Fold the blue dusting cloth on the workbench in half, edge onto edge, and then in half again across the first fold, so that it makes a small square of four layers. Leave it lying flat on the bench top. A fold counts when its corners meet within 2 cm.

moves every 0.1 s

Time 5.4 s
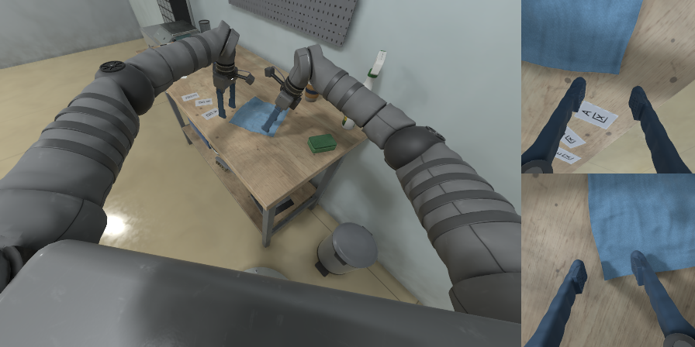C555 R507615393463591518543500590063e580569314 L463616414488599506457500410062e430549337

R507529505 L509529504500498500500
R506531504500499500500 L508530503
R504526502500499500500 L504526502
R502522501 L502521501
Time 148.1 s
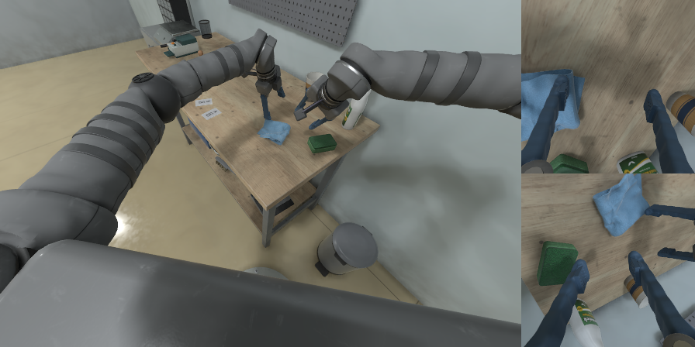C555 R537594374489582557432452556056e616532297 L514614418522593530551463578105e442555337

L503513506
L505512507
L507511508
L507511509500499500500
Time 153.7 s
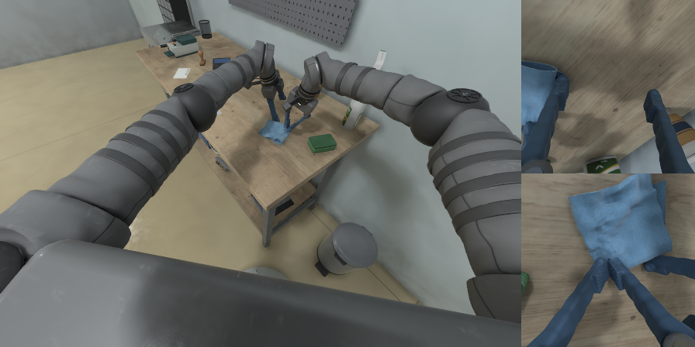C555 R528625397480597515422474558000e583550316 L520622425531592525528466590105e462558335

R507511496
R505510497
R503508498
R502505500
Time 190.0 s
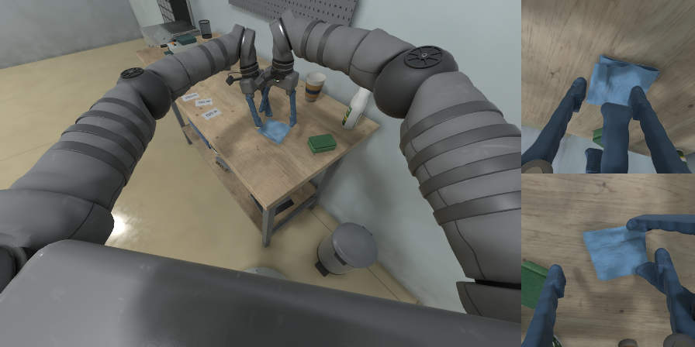C555 R514606390499600501420498559124e558536317 L502614396527595484552500586060e438552338

hold
R506499495 L497496502501500500507
R514499489 L493489505501500501520
R524497481 L486481511
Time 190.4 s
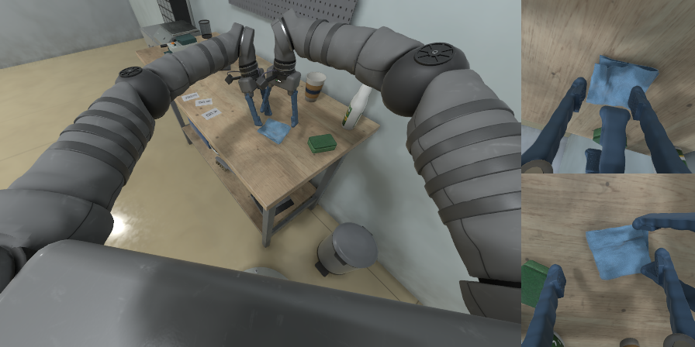C555 R517605388499600501420498559124e561535317 L501612397527595484552499586060e437552337

R531495474 L481474515500499501539
R533489468e560485489 L476471519500500500500
R534484464 L472469521500500500523
R532480463 L471471521
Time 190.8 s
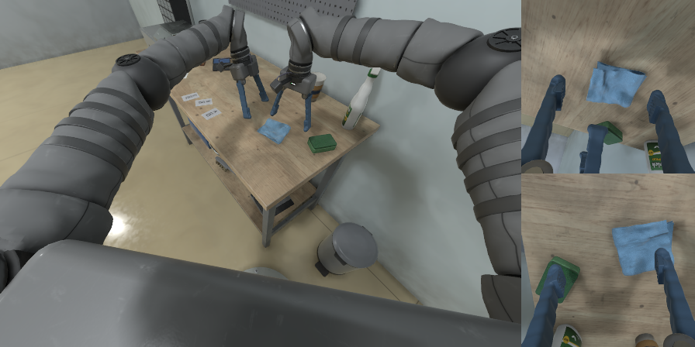C555 R526602379499600501420498559124e578530315 L494603402527595484552500586115e439546338

R530479464 L472473520500500500509
R524482470 L477478517
R519486476 L482483513e546492495
R513490483 L487487508e553496493
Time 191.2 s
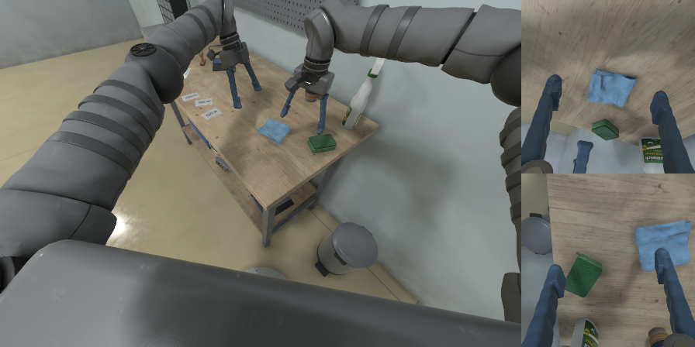C555 R534597370499600501420498559124e592525309 L487597408527595484552500586123e448542337

R508494490 L492491504e543498493
R504496495
hold
hold
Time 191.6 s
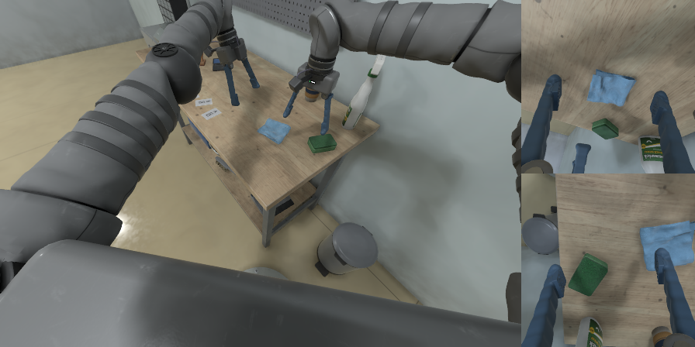C555 R535595368499600501420498559124e594524308 L485595408527595485552499586123e458541336

hold
hold
hold
hold
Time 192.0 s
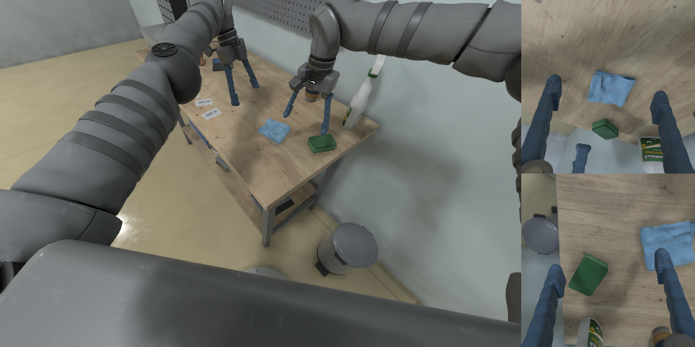C555 R535595368499600501420499559124e594524308 L485595408527595485552500586123e458541336

hold
hold
hold
hold
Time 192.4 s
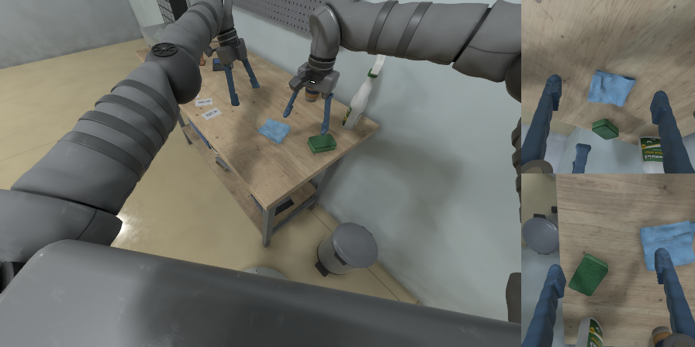C555 R535595368499600501420499559124e594524308 L485595408527595485552500586123e458541336

done
